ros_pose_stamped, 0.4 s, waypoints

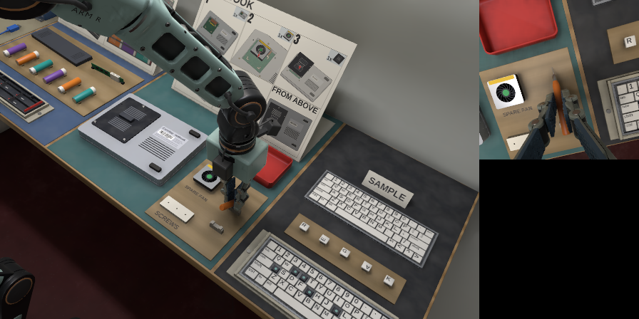R 479 -322 53, 10 0 -100, 0 -100 0, 12. Base. Camera 21 -596 739, 59 35 -73, 59 -80 9
pose: {position: {x: 0.4789, y: -0.3223, z: 0.0529}, orientation: {x: -0.999, y: 0.002, z: -0.050, w: 0.002}}
gripper: {position: 0.0120}
base: {forward: 0.0000, left: 0.0000, turn_left: 0.000}

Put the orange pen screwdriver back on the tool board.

pose: {position: {x: 0.4763, y: -0.3227, z: 0.0478}, orientation: {x: -0.999, y: 0.002, z: -0.038, w: 0.002}}
gripper: {position: 0.0088}
base: {forward: -0.0002, left: 0.0001, turn_left: 0.000}
